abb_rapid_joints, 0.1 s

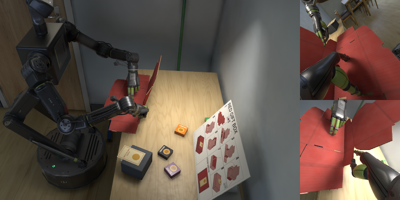R joints 44 38 -27 82 72 -83 -40, 537 -249 840, -3 -2 -100, 51 86 -4, 43, tips 24 80 96, 24 136 106, 4 139 114, -10 38 59, -22 37 55. L joints 45 20 -45 87 68 -78 -41, 478 24 797, 0 0 -100, -9 100 0, 96, tips 15 12 123, 23 -106 124, 6 -106 125, -10 -40 66, -22 -39 60. Torso joints 370. Base. Camera 640 -1244 1888, -2 74 -67, 100 5 2
T_ROB_R: MoveAbsJ [43.7,37.6,-26.7,81.9,71.9,-83.5,-39.5], vmax, fine, tool0;
T_ROB_R: g_MoveTo 42.7;
T_ROB_R: Set_thumb [24.2,79.8,96.2];
T_ROB_R: Set_index [24.2,135.8,105.6];
T_ROB_R: Set_middle [4.2,139.2,113.7];
T_ROB_R: Set_ring [-9.8,37.6,58.8];
T_ROB_R: Set_little [-21.8,37.1,54.6];
T_ROB_L: MoveAbsJ [44.8,19.6,-45.4,86.7,68.2,-78.4,-40.8], vmax, fine, tool0;
T_ROB_L: g_MoveTo 96.0;
T_ROB_L: Set_thumb [15.2,12.3,122.8];
T_ROB_L: Set_index [23.3,-106.0,124.1];
T_ROB_L: Set_middle [6.4,-106.0,124.8];
T_ROB_L: Set_ring [-9.7,-40.3,66.4];
T_ROB_L: Set_little [-21.5,-38.7,60.2];
Set_torso [369.6];
Set_base [0.0,0.0,0.0];

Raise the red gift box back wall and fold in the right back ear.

T_ROB_R: MoveAbsJ [42.6,38.4,-24.8,78.6,74.7,-81.9,-45.3], vmax, fine, tool0;
T_ROB_R: g_MoveTo 40.0;
T_ROB_R: Set_thumb [26.2,83.8,88.2];
T_ROB_R: Set_index [26.2,138.8,102.6];
T_ROB_R: Set_ring [-10.0,38.0,59.4];
T_ROB_R: Set_little [-21.4,37.1,54.5];
T_ROB_L: MoveAbsJ [45.3,19.0,-46.9,85.3,66.7,-79.3,-40.0], vmax, fine, tool0;
T_ROB_L: Set_thumb [15.0,12.0,122.8];
T_ROB_L: Set_middle [2.9,-104.3,126.6];
T_ROB_L: Set_ring [-9.7,-40.4,66.2];
T_ROB_L: Set_little [-21.4,-38.8,60.8];
Set_base [0.1,-0.1,0.0];
